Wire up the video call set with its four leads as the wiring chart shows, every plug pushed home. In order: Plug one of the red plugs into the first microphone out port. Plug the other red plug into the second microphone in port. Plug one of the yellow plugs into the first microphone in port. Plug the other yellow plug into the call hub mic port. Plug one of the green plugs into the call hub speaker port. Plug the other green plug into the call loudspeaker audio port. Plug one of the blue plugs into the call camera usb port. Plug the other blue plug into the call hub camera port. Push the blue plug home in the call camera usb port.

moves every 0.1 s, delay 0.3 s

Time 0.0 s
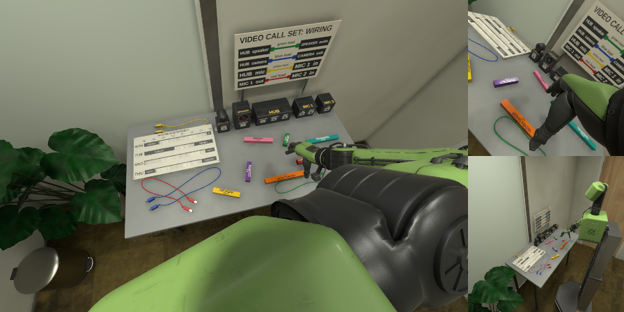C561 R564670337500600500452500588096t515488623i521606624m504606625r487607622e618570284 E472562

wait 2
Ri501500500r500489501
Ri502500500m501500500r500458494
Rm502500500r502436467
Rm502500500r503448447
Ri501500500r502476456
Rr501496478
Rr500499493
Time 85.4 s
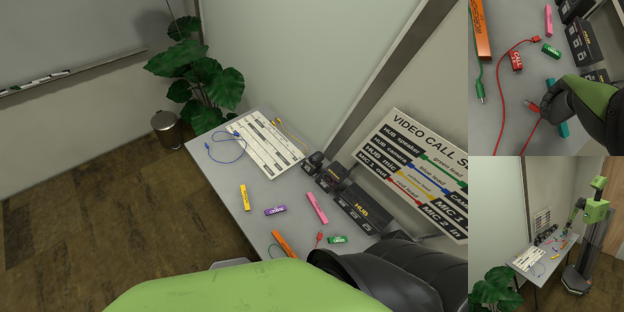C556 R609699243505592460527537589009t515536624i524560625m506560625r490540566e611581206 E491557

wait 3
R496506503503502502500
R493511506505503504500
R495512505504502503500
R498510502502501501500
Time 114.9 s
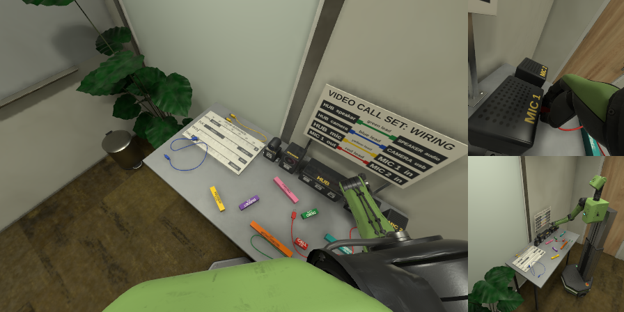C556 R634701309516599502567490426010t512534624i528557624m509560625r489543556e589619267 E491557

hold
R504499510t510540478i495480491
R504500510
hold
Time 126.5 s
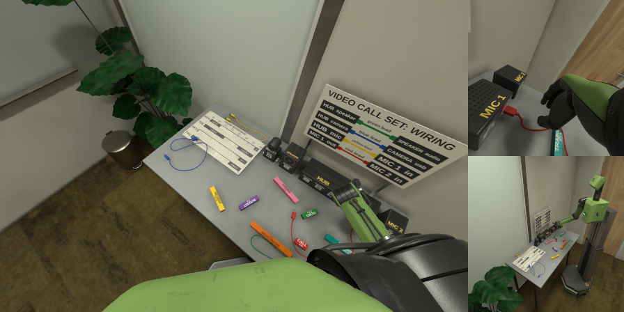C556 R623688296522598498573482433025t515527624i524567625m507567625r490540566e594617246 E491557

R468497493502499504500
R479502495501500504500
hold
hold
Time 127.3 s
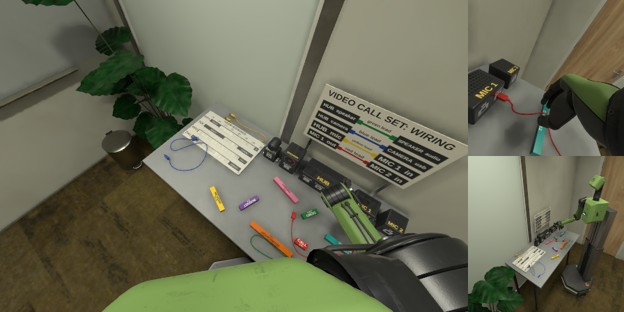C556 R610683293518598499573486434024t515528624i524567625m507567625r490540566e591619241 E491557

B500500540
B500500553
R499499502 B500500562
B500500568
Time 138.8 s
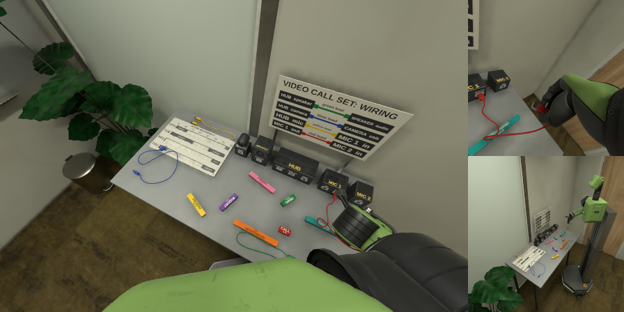C556 R598652285510599506599490496012t515533624i524560625m506560625r490543556e613595226 E491557

R513516503499504498500
R526533506498509497500
R530541508498512498500
R529541509498513498500
R527541510498513499500
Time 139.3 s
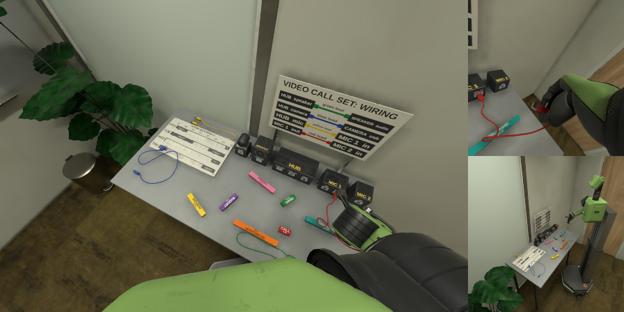C556 R602657286512599505599489492012t515533624i524560625m506560625r490543556e611597226 E491557

R525542511498514500500
R522542515498514501500i498489496m500490495
R519541519500513502500
R516540524503511503500
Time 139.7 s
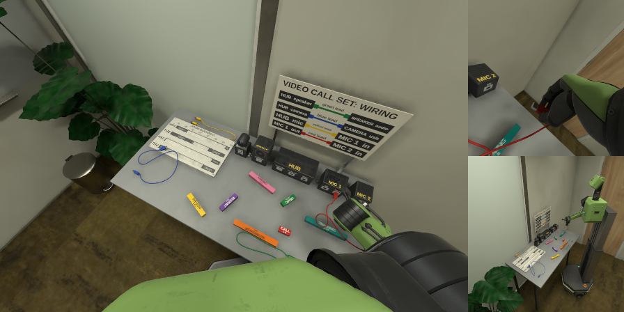C556 R613673289514599499596486476012t515533624i524560625m506560625r490543556e605605229 E491557

R513537526506508503500
R508525519506504503500
R504513511505501501500
R502504504
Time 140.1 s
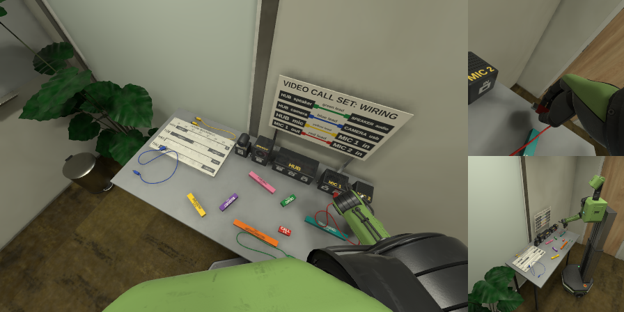C556 R622694299510600497589490456012t515533624i523559625m506560625r490543556e593618245 E491557

hold
hold
hold
R500500500500500500500
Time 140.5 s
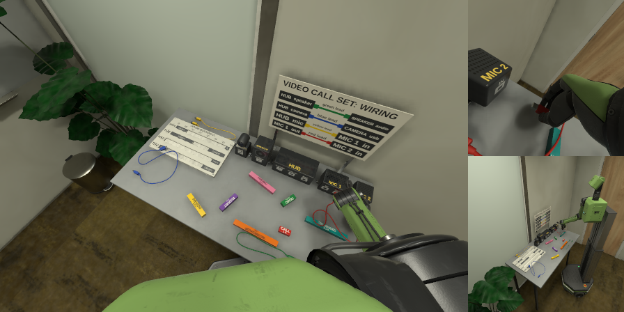C556 R624699303507600502588495454012t515533624i523559625m506560625r490543556e592619248 E491557

R500500500
hold
hold
hold
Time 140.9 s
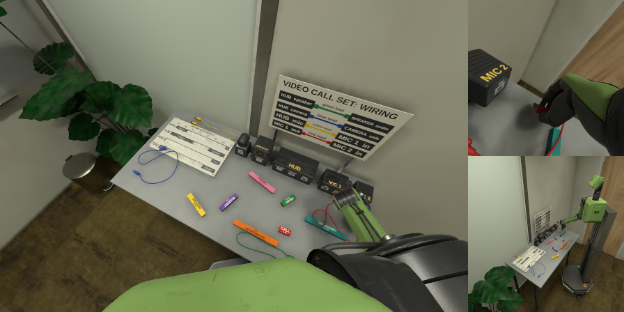C556 R624699303507600502589495454012t515533624i523559625m506560625r490543556e592619248 E491557

R510502518501502500500
R519503535501503501500
R518502536501502502500
R513502526
R509500515501500501500
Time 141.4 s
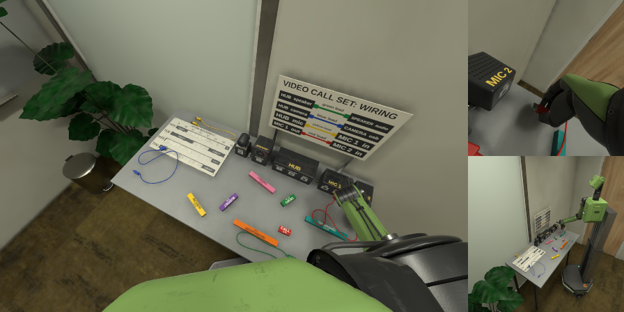C556 R628700311507600503587496452012t515533624i523559625m506560625r490543556e591619257 E491557

R506499508
hold
R500499501500500500500
hold
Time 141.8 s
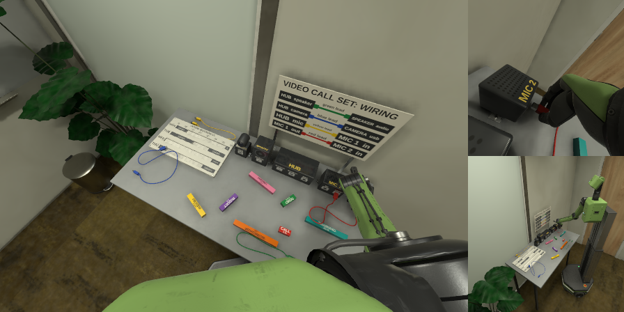C556 R632700319505600504587498451012t515533624i523559625m506560625r490543556e590618266 E491557

hold
R501500502t502524491i498488496m500489495
R502500503t503526489i498487495m500488494
R502499504
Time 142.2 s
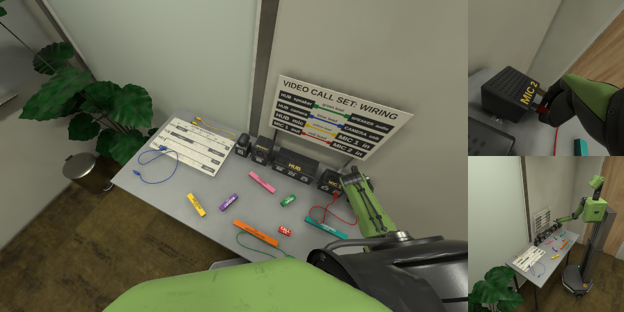C556 R632700319505600504587498451012t515533624i523559625m506560625r490543556e590618266 E491557

R502499503500500500500
R501500503
R501500502
R501500501
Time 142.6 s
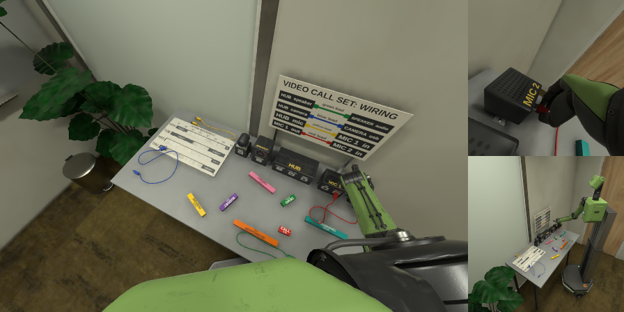C556 R633700320504600504587498451011t515533624i524559625m508560625r490543556e590618268 E491557

R502500501
R502499501
R501497501
R499497502
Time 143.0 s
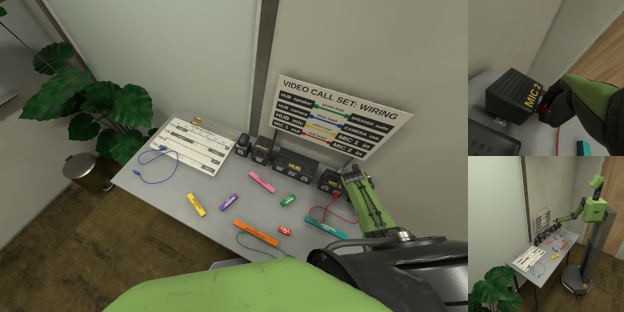C556 R633701321504600504587499451011t515533624i524559625m508560624r490543556e589617269 E491557

R498499503
R498501503501500500500
R499502503
R500500503t505526490m498488495
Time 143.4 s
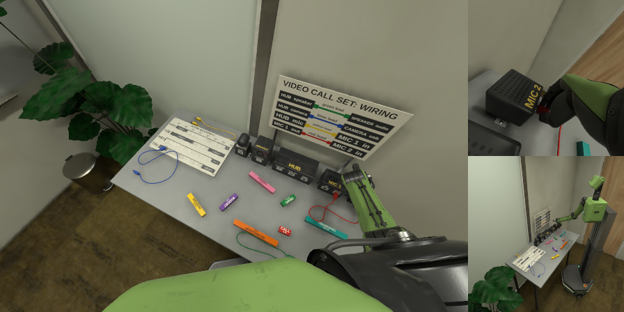C556 R633700321504600504587498451011t514534624i524559625m508560624r490543556e589617269 E491557

R501499503500500500500
hold
R501499503
hold
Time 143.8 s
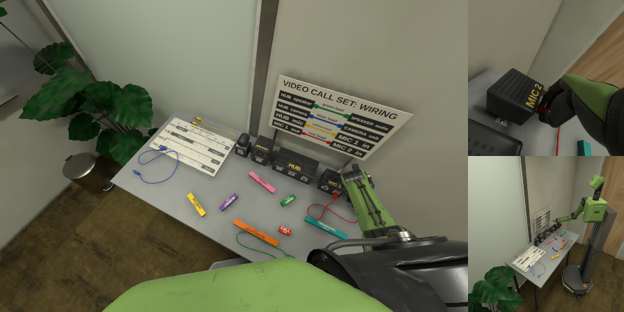C556 R633701322504600504587499451011t515533624i524559625m507560625r490543556e589617270 E491557

hold
R502499507501504500500t507537482i497481492m498482491
R503500511501508501500t507540478i496479491m498480490
R503500511501508501500t508542477i495478490m499479489
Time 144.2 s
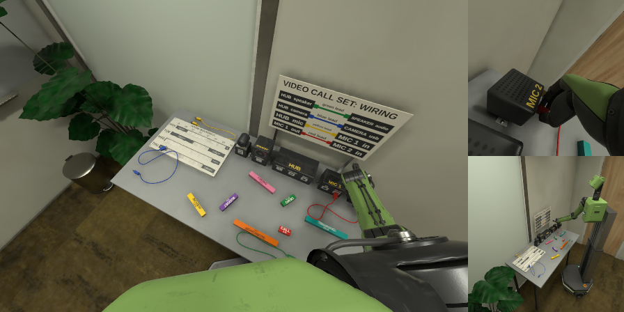C556 R633700322503600504587499451011t515533624i524559625m507560625r490543556e589617270 E491557

R502499511501506501500m500478489
R502498512502504501500
R502497513502503500500t512541477i491479490m498477488
R501497513t510542477i491483492m500479489
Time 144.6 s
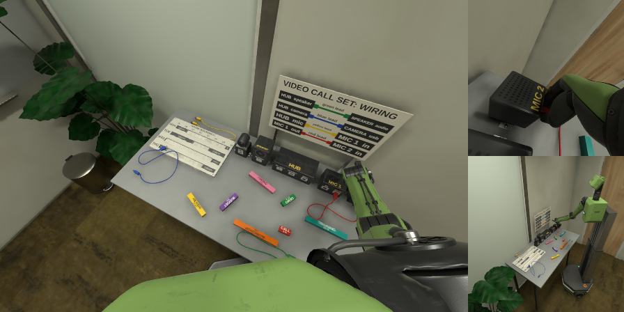C556 R635701324503600503581500441010t512534624i528557625m507561625r490543556e588616279 E491557

R501498513502499500500
R502499513
R502499512502499501500t513540478i496479490m502477488
R502500510
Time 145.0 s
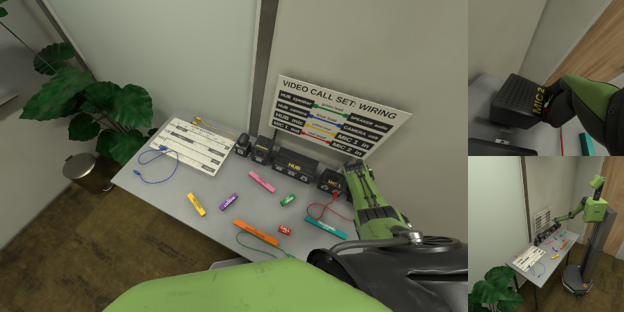C556 R635701325502600504579500439010t507535623i523558625m503562625r490543556e587615281 E491557

hold
R503499514i493482492m498478489
R504498515503498500500
hold
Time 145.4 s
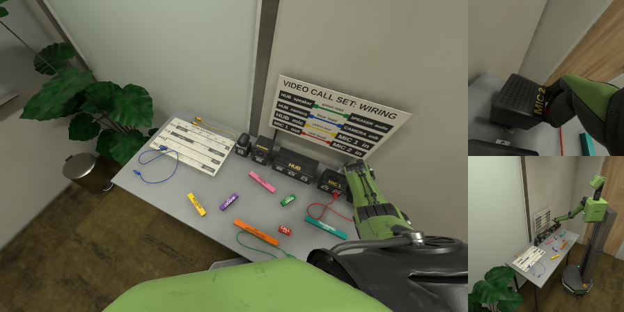C556 R635701325502600503579501438009t510535624i528557625m508561625r490543556e587614284 E491557

Ri497480491
R502499508502496500500
R502498507501494500500
R502498508501493500500
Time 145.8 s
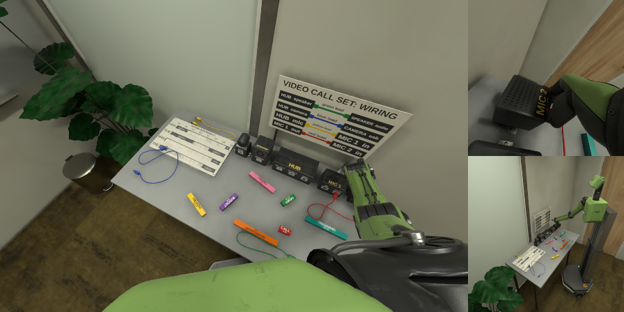C556 R635701326502600504579501438008t506536623i524558625m510562625r490543556e587614283 E491557

R501498507501494499500
R500498507502495499500
hold
hold
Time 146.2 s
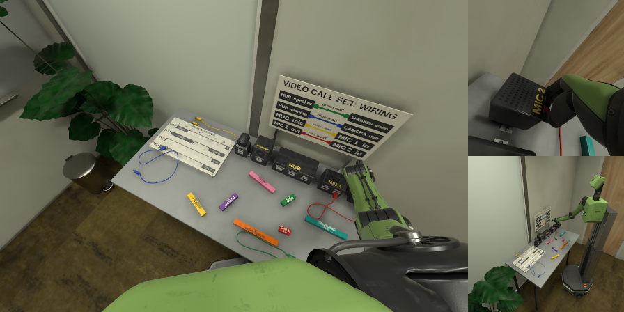C556 R635701324503600504582500442009t510535623i528557625m511561625r490543556e588616278 E491557

R499499506t508531485i493485493m494482491
R499499504500497500500t503511497i497495499m498494498
R498499502t500499500i501500500m501500500
R498500500t501498500i502501500m502502500
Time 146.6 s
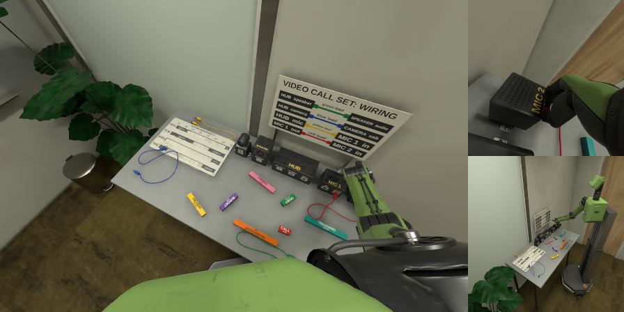C556 R635701324503600505582500443009t509536623i527557625m511562626r490543556e588616277 E491557

R498500500t501497499i502502499m501503499
R498499501500499500500t500496499i501503499m501504499
R498495499499499499500t503493501i500507500m498506500r500498504
R498489497499500498500t504495501i498508500m497503500r500497506
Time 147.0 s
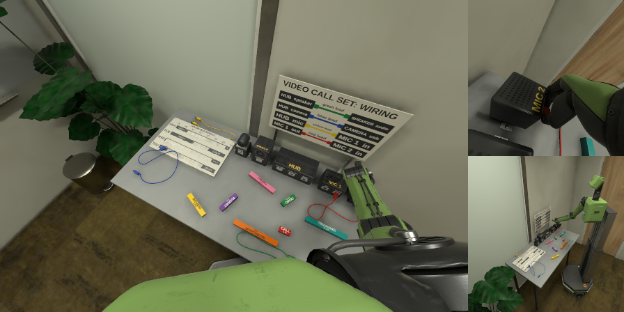C556 R634701324503600504583500445014t509533623i528560625m511564626r490543556e588616275 E491557

R495481491498500496500t504497501i497507500m497500500r500497507
R491475484498499495500t503499501i496502501m497498500r500499506
R487476476498499494500i498499501
R485481472499499495500
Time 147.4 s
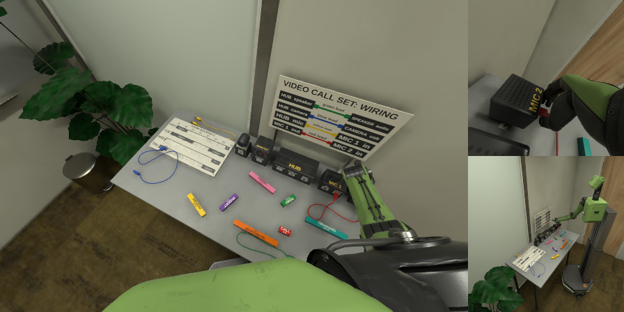C557 R633696321507600503583496445026t513527624i526568625m509568625r490540562e590617270 E491557

R488488478499500496500m499500500
R493495487
R496499495
hold
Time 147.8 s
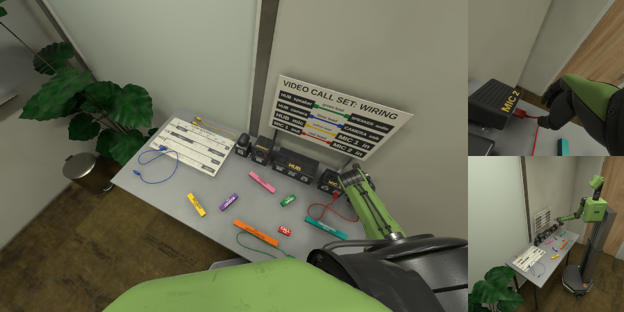C556 R628687312514599502583489446026t515526625i524567626m507567625r490540565e595617256 E491557

hold
hold
hold
R500500500
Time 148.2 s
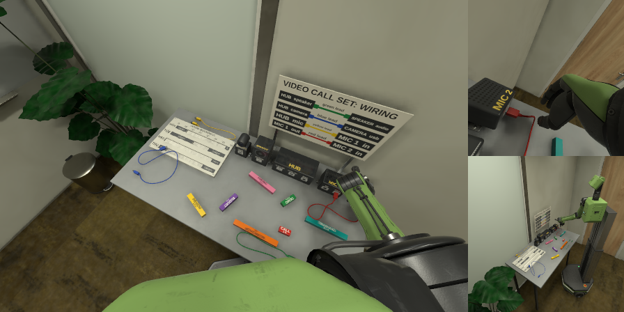C556 R627687310515599501583488446026t515526625i524567626m506567625r490540565e595617254 E491557

hold
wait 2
R508512513501494503500t500502500i499499500m500499500
R514524526503490506500
R513527525503492506500
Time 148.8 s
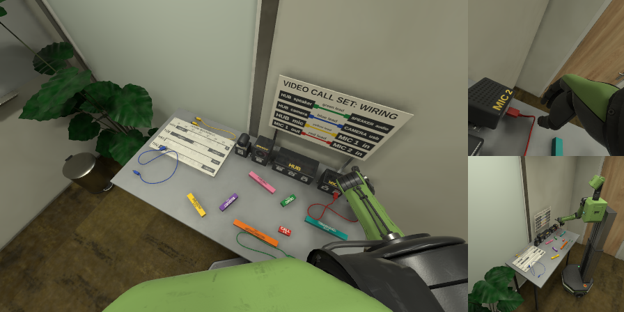C556 R627687310515599501583488446026t515526625i524567626m506567625r490540565e595617254 E491557

R509524518502497505500
R506517510501499503500
R503511505501500502500
R501506501501500501500
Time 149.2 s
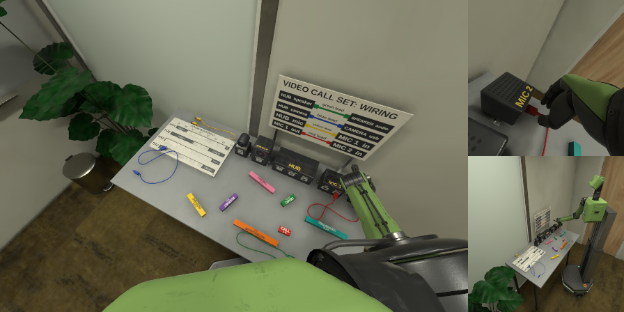C556 R632697319507600505589496454023t515528625i523566626m506566625r490540565e592617261 E491557

hold
hold
R500500500
hold
